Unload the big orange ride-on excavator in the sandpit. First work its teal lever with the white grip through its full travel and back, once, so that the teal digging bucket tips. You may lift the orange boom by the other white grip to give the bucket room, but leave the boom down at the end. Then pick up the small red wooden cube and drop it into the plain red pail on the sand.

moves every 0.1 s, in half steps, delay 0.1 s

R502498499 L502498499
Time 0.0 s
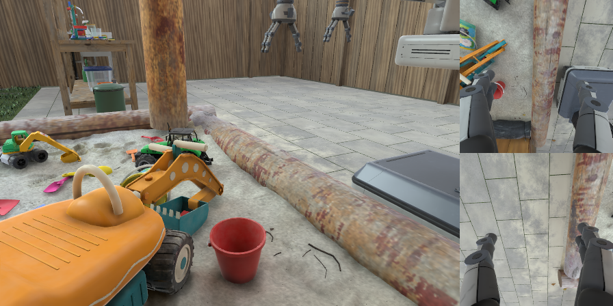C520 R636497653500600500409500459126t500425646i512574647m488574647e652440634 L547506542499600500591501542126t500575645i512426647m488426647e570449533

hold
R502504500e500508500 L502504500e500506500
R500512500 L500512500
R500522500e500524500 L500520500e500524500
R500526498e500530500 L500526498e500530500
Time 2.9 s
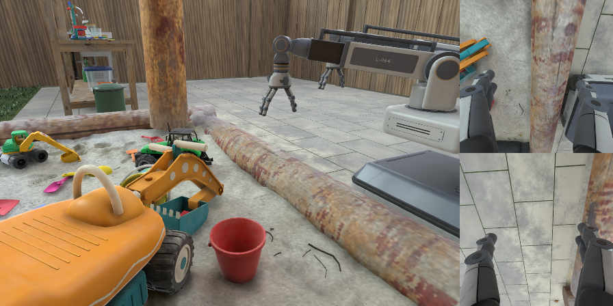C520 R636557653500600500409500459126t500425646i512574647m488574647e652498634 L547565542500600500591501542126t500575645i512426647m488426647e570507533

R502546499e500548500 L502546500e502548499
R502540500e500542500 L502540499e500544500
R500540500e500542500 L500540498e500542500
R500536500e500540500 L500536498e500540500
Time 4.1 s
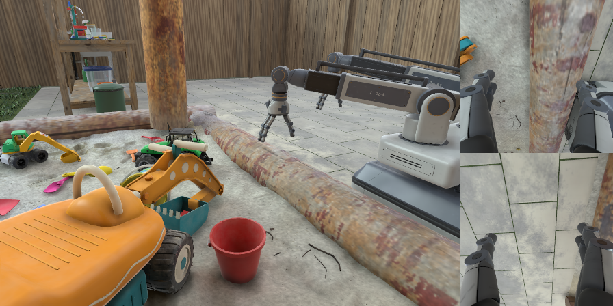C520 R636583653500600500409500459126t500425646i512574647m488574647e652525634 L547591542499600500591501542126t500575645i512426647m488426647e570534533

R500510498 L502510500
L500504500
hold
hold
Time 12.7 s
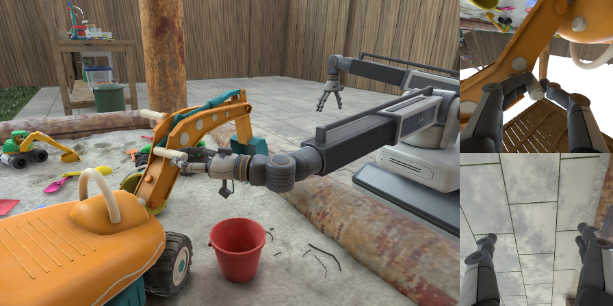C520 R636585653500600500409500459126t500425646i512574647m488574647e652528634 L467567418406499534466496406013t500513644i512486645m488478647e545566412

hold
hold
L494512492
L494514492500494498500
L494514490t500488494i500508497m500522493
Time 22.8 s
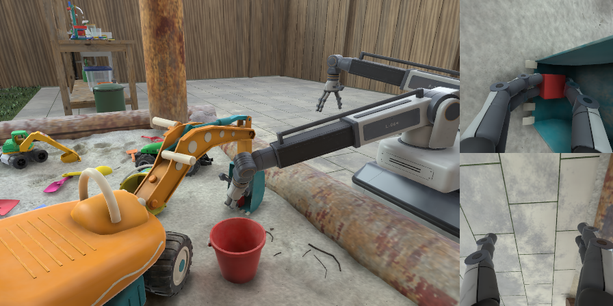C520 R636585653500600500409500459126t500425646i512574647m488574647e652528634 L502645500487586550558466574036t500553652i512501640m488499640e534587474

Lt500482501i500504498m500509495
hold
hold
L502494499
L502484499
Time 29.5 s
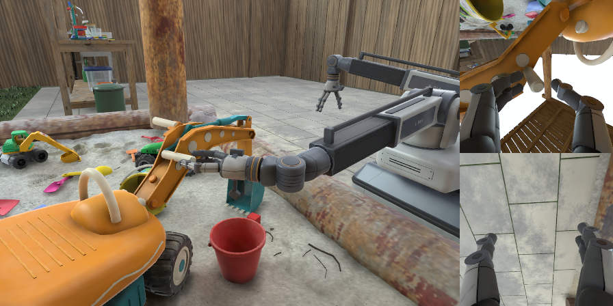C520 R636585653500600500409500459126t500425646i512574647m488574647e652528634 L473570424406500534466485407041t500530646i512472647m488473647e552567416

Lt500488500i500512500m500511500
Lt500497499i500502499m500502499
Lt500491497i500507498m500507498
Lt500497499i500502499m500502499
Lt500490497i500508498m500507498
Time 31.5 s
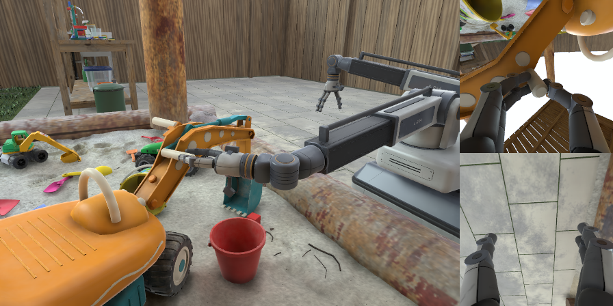C520 R636585653500600500409500459126t500425646i512574647m488574647e652528634 L471568425407500537464477409015t500516645i512484646m488486645e549566417

L498464501472498513500
L495462505466494514500t500484493i500518493m500514495
L492462508461492515500
L490460514454492517500
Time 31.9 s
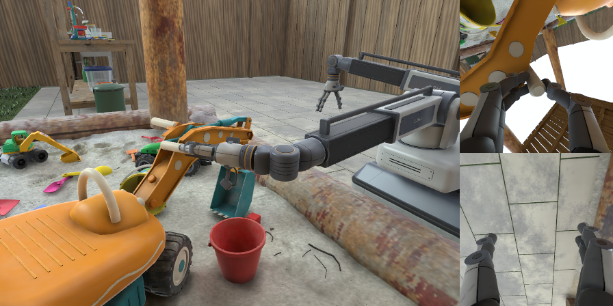C520 R636585653500600500409500459126t500425646i512574647m488574647e652528634 L471562426407500537466457416014t500514644i512482647m488484646e549561417

L490464522449490520500t500487494i500520492m500515494
L491464529447488522500
L489466534446486519500t500488494m500512495
L490470539448486518500
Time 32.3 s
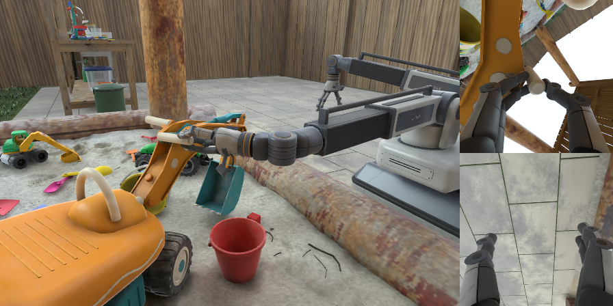C520 R636585653500600500409500459126t500425646i512574647m488574647e652528634 L470557431405500533477428434013t500513644i512481647m488486645e549556424

L493478544450488516500t500489495m500510497
L498488549455488515500
L500494556456488511500
L502502556458490510500
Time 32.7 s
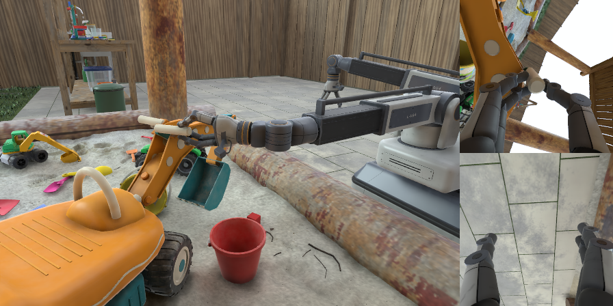C520 R636585653500600500409500459126t500425646i512574647m488574647e652528634 L468553439403500525491408461011t500513644i512481647m488489645e550554436

L504506557458492510500t500491496m500506498
L509516556456494510500
L512524557456494510500t500492497i500520492m500505498
L513532553456496510500t500493497
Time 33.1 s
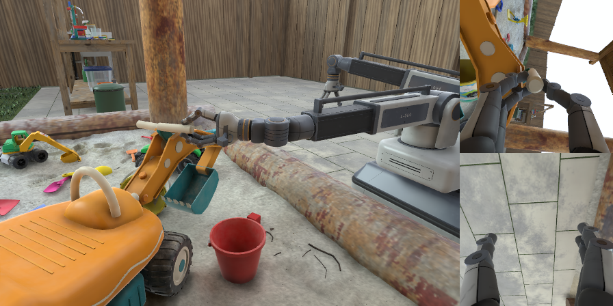C520 R636585653500600500409500459126t500425646i512574647m488574647e652528634 L468556450402500519498401490011t500512643i512480647m488489645e552556448

L514538549459498508500i500519492
L516540543463498507500t500494498m500504499
L517538539467500506500t500495498
L514536533472500505500i500522491
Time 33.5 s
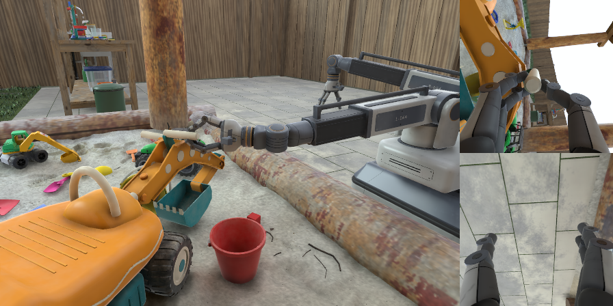C520 R636585653500600500409500459126t500425646i512574647m488574647e652528634 L471564460401499517504402518010t500511643i512480648m488489645e555563458

L512534526474500504500
L510532517481500503500m500503499
L510526511487500501500t500494498i500523490m500504499
L507520506494500500500m500503499
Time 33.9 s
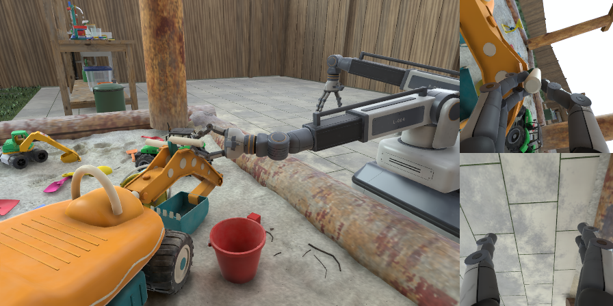C520 R636585653500600500409500459126t500425646i512574647m488574647e652528634 L473572466401499517507406535010t500512643i512481648m488490645e557569463

L505510503i500521491
L503500503t500494499i500518493
Lm500502500
Lt500495499i500517493m500501500
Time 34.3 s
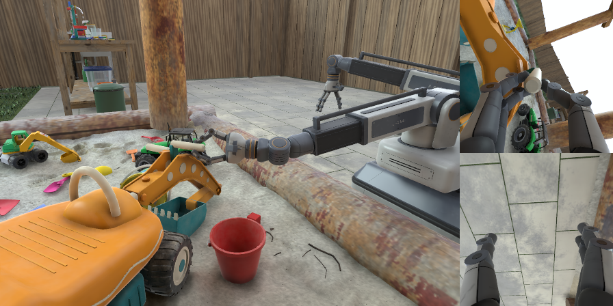C520 R636585653500600500409500459126t500425646i512574647m488574647e652528634 L474575466401499517507408537010t500513643i512481647m488491645e558572463

Li500516493
Lt500497499i500515494m500499500
L500498498t500498499i500508497
L499500496t500499500i500501500m500501500
L498500493t500501500i500498500m500499500
L498500491t500502500i500497500m500497500
L505500487t500503500i500496500m500495501
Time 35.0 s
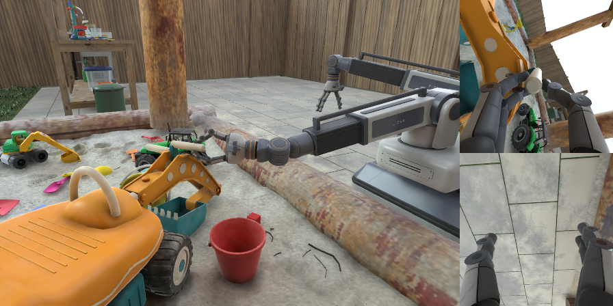C520 R636585653500600500409500459126t500425646i512574647m488574647e652528634 L474576466402499517508408537012t500515644i512480648m488491645e558572463

L521498483t500508500i500493500m500488501
L540500479500502498500t500518500i500486499m500477501
L561502478499508496500t500529499i500480499m500470500
L568514492497522489500t500523500i500482499m500476500
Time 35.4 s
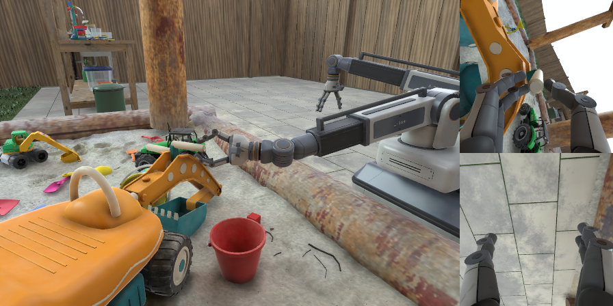C520 R636585653500600500409500459126t500425646i512574647m488574647e652528634 L477576463402500517507407537031t500524645i512473648m488479646e561572461

L563532518493540478500t500512500m500486500
L556554539491550463500m500495500
L555572545488552450500i500498500
L558584541486544441500
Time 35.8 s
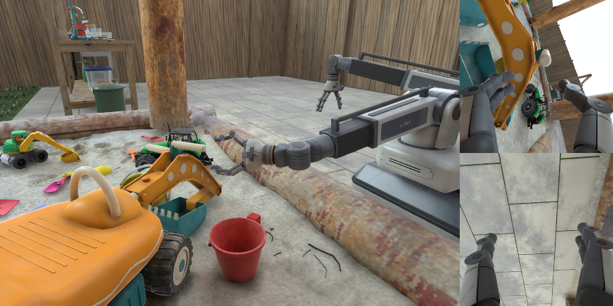C520 R636585653500600500409500459126t500425646i512574647m488574647e652528634 L490583466409515539502408540072t500545645i512456647m488456646e569570453

L558590533483536436500
L555592526478526432500
L553590518474516432500
L549584508470506432500
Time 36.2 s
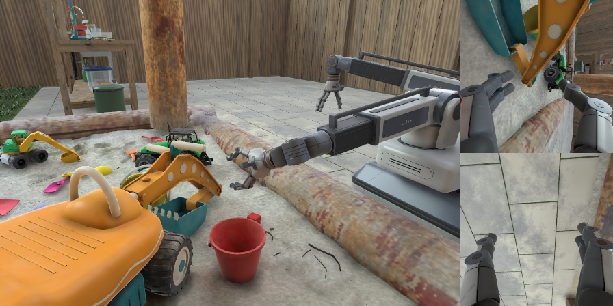C520 R636585653500600500409500459126t500425646i512574647m488574647e652528634 L502603474436554555476418552072t500545645i512456647m488456646e564567450

L545576503465498433500
L540564498460492436500
L536554495457484442500
L529540493457480450500
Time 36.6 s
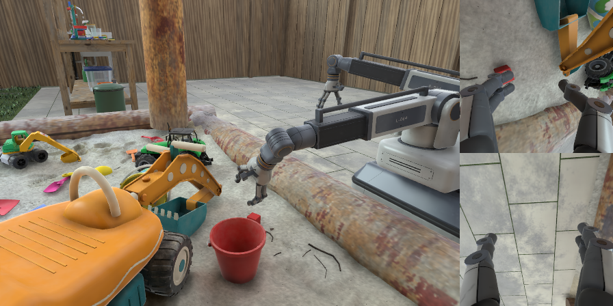C520 R636585653500600500409500459126t500425646i512574647m488574647e652528634 L512619474469587539444450566072t500545645i512456647m488456646e555564458

L522528495457476456500
L515514498463478468500
L510506501469482476500
L506502500479488484500
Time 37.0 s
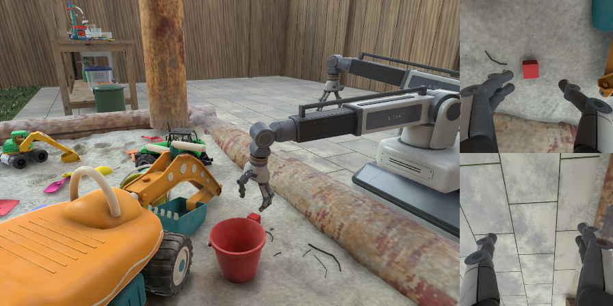C520 R636585653500600500409500459126t500425646i512574647m488574647e652528634 L517627473494599509424489564072t500545645i512456647m488456646e546564472

hold
hold
hold
L501520502t500495500i500504500m500504500
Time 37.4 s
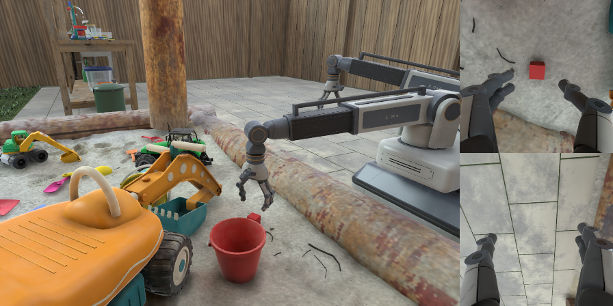C520 R636585653500600500409500459126t500425646i512574647m488574647e652528634 L518627472501600500420501561072t500545645i512456647m488456646e543564476

L503544503500498502500i500505500m500505500
L504564501t500495500m500505500
L502568500t500495500i500505500m500505500
L502562500t500495500i500505500m500505500
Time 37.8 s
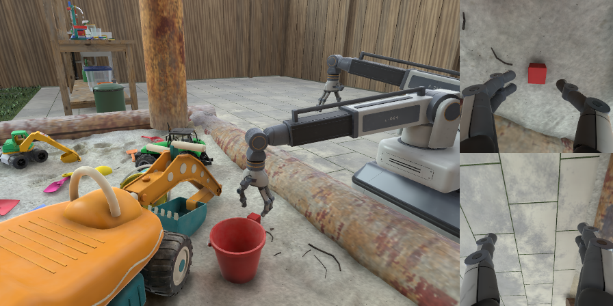C520 R636585653500600500409500459126t500425646i512574647m488574647e652528634 L519635473500600500420500560064t500541645i512460647m488460646e544571476

L502546500t500495500i500505500m500505500
L500522500t500495500i500505500m500505500
L500506500t500495500i500505500m500505500
Lt500495500i500505500m500505500
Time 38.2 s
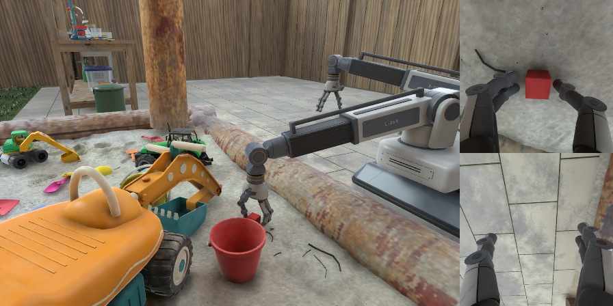C520 R636585653500600500409500459126t500425646i512574647m488574647e652528634 L519645473500600500420500560053t500535645i512465647m488465646e543579476

Lt500496500i500505500m500505500
Lt500496500i500505500m500505500
Lt500496500i500505500m500505500
Lt500496500i500505500m500505500
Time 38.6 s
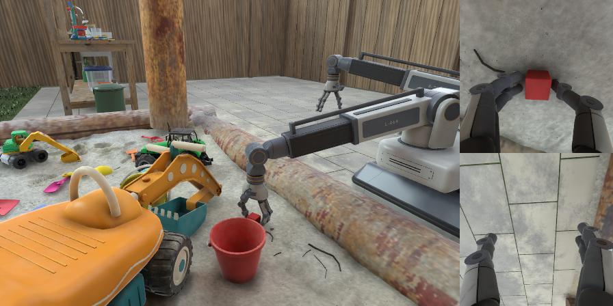C520 R636585653500600500409500459126t500425646i512574647m488574647e652528634 L519645473500600500420500560043t500530645i512470647m488471646e543579476

Lt500496500i500506500m500505500
Lt500496500i500505500m500505500
Lt500499500i500506500m500505500
Lt500497499i500503499m500502499
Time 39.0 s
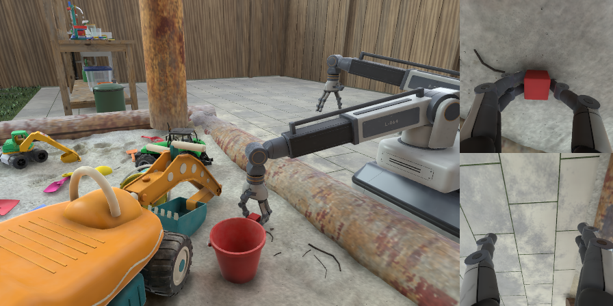C520 R636585653500600500409500459126t500425646i512574647m488574647e652528634 L519645473500600500420500560034t500526646i512476647m488476647e543579476

Lt500491497i500506498m500505498
Lt500484495i500509496m500509497
Lt500484495i500511496m500510497
L500492500m500511497
L500474498
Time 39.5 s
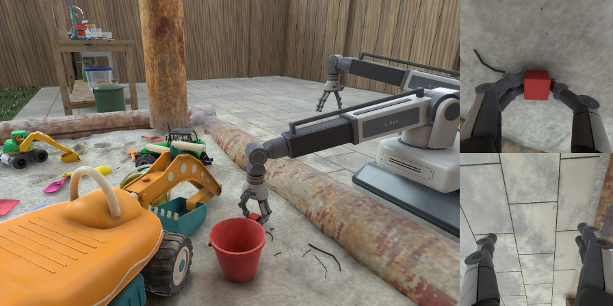C520 R636585653500600500409500459126t500425646i512574647m488574647e652528634 L519645473500600500420500560031t500525645i512477646m488477646e543579476

L499450496
L498424491
L497404489
L494388482
